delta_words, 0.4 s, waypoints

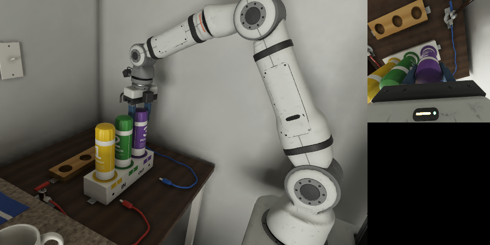R -110 361 809, 0 100 1, 64 0 77, 55. Base. Camera 562, 5 40 92, 99 -13 0

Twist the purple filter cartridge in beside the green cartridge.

R right 1 cw 51 close 10
